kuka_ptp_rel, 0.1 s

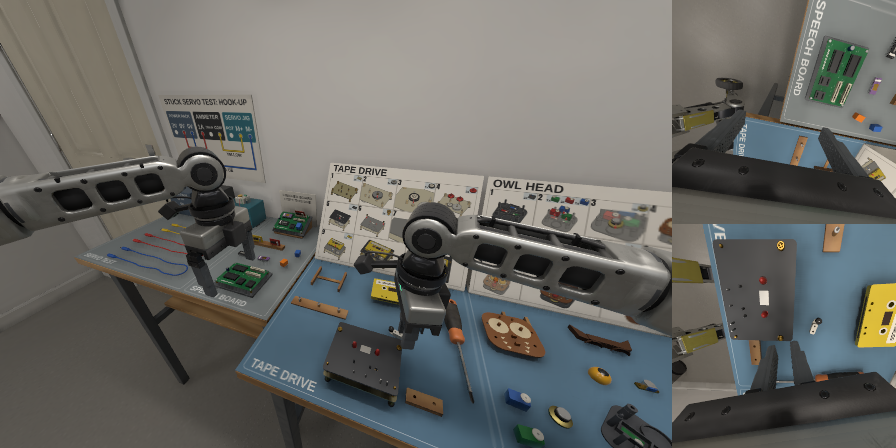R joints 87 17 -88 98 90 -92 157, 400 -11 78, -4 0 -100, 97 22 -4, 19. L joints 107 72 -100 111 97 -93 -53, 394 339 133, 0 0 -100, 100 -2 0, 102. Torso joints 359. Base. Camera 126 29 438, 83 27 -49, 31 -95 0

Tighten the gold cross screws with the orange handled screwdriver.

R: PTP_REL {A1 -0.47, A2 0.52, A3 0.56, A4 -2.93, A5 1.46, A6 -1.16, A7 -10.40}
R: GRIP(22.1)
L: PTP_REL {A1 0.02, A2 0.07, A3 0.01, A4 0.07, A5 0.00, A6 -0.01, A7 0.00}
